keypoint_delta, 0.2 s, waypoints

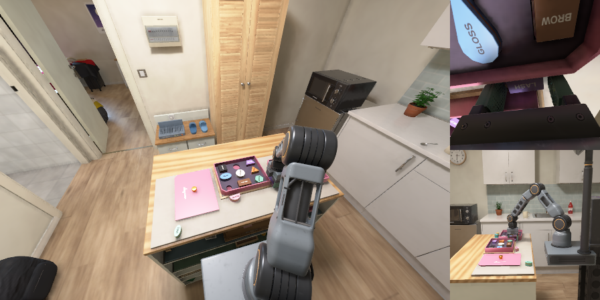R 260 656 497, 0 100 -1, 26 -1 -97, 64. Base. Camera 1581, 0 66 75, 100 0 0

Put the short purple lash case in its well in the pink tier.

R500500500507500476493500524 B500500500
